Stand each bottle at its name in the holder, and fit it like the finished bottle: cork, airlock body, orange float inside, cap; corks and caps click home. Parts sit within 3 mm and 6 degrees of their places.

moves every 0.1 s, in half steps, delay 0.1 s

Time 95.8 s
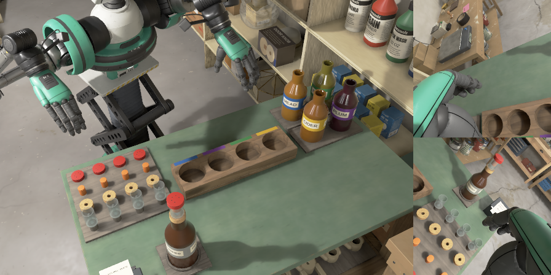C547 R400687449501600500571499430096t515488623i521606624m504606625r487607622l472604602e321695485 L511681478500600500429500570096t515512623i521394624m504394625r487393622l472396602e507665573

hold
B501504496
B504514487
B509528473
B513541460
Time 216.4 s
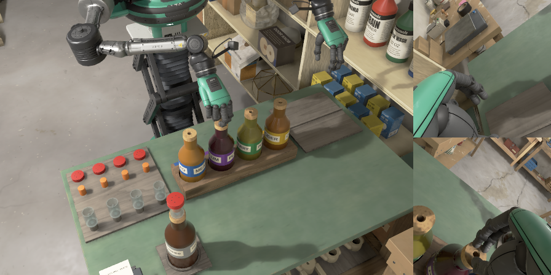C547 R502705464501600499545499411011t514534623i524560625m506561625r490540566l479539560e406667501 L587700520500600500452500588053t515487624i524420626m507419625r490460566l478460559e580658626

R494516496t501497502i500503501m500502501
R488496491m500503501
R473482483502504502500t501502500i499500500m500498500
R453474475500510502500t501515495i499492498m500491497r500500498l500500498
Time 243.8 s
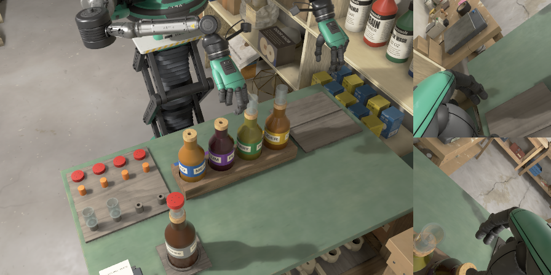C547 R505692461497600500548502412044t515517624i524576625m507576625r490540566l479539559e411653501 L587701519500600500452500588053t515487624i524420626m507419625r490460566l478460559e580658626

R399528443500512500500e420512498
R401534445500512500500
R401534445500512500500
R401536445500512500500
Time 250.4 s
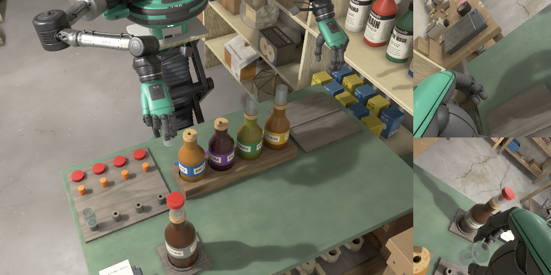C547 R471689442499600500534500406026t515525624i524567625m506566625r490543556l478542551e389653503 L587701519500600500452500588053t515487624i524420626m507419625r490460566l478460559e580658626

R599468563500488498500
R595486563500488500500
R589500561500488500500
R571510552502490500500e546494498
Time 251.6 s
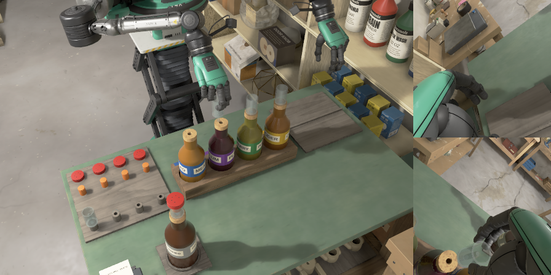C547 R499686461500600500545500411026t515525624i524567625m506566625r490543556l478542551e405651501 L587701519500600500452500588053t515487624i524420626m507419625r490460566l478460559e580658626

R504504504502500500500
R506510506504500502500
R510514509506500502500
R510518509504500502500
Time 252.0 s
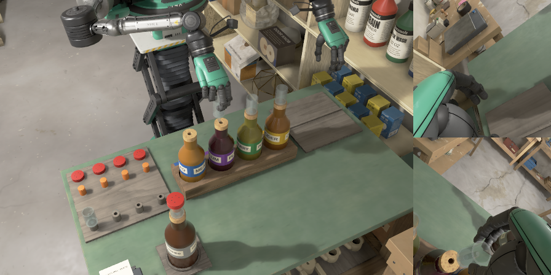C547 R500687462499600502545502411026t515525624i524567625m506566625r490543556l478542551e407651501 L587701519500600500452500588053t515487624i524420626m507419625r490460566l478460559e580658626

R506522506504500502500
R502524504
R500526502t502513497i499493498
R500526500
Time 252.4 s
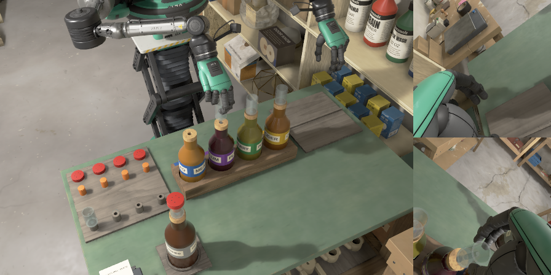C547 R502691463498600505545505411026t515525624i524567625m506566625r490543556l478542551e408653501 L587701519500600500452500588053t515487624i524420626m507419625r490460566l478460559e580658626

R500524500
R500518500
R498512500
hold
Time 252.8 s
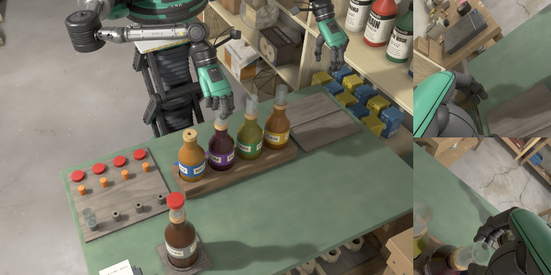C547 R502696463498600505545505411026t515525624i524567625m506566625r490543556l478542551e408655501 L587701519500600500452500588053t515487624i524420626m507419625r490460566l478460559e580658626

hold
Rt501510498i499495499m500496499
R500502500t500503500i500498500m500498500
Rt500499500i500501500m500501500
Rt500499500i500501500m500501500
Rt500498500i500502500m500502500
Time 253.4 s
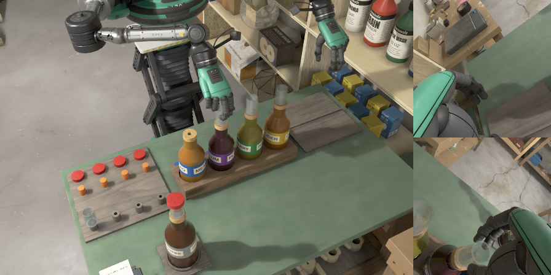C547 R502696463498600504545505411029t515523625i524568625m506567625r490543556l478542551e408655501 L587701519500600500452500588053t515487624i524420626m507419625r490460566l478460559e580658626

Rt500498500i500502500m500503500
Rt500495500i500506500m500507500r500499501l500499501
Rt500495500i500507500m500508500r500499502
Rr500499505l501498505
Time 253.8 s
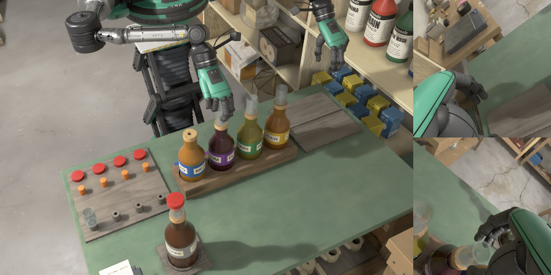C547 R502696463498600505545505411039t515519625i524574626m506574625r490542557l478541552e408655501 L587701519500600500452500588053t515487624i524420626m507419625r490460566l478460559e580658626

Rr500499504l501499504
Rr500499507l501498504
Rl500499504
Rr500499505l500500504
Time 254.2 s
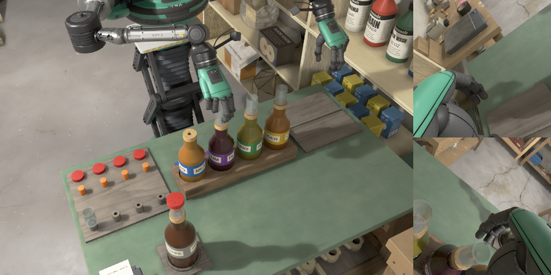C547 R502696463498600504545505411044t515517625i524576626m506576626r490540564l479539557e408655501 L587701519500600500452500588053t515487624i524420626m507419625r490460566l478460559e580658626

Rr500500502
Rr500500501
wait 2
R500490500
R496480498
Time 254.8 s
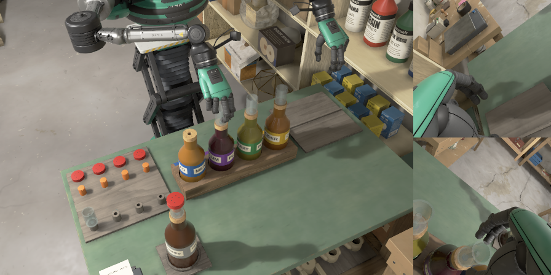C547 R502696463498600504545505411044t515517625i524576626m506576626r490540566l478539560e408655501 L587701519500600500452500588053t515487624i524420626m507419625r490460566l478460559e580658626

R485470489500502500500
R465468478498506500500
R440478461498510500500e456488502
R419496448498510500500
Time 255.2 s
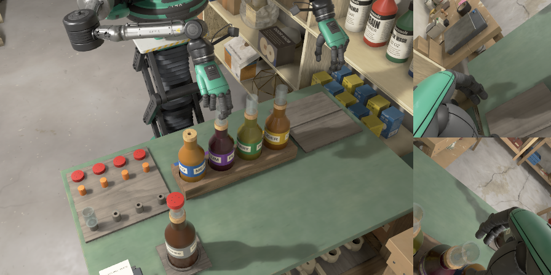C547 R497691460498600504543504410044t515517625i524576626m506576626r490540566l478539560e403653501 L587701519500600500452500588053t515487624i524420626m507419625r490460566l478460559e580658626

R403514439500510500500
R397526438500510500500
R397532440498510500500
R399536443498510500500e429514516
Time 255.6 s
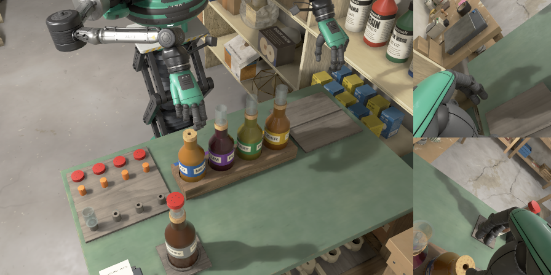C547 R478694449499600503536504407044t515517625i524576626m506576626r490540566l478539560e389656502 L587701519500600500452500588053t515487624i524420626m507419625r490460566l478460559e580658626

R399538443498508500500
R397540442500508500500
R397544444500508500500
R399544445498508500500
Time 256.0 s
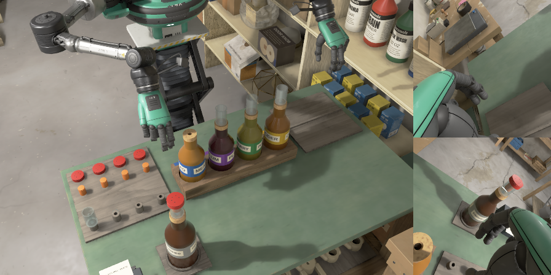C547 R458702437499600503531503405044t515517625i524577626m506576626r490540566l478539560e378659506 L587701519500600500452500588053t515487624i524420626m507419625r490460566l478460559e580657626

R401546445498508500500
R401548445498510500500e465510516
R403550447498510500500
R403552447498508500500
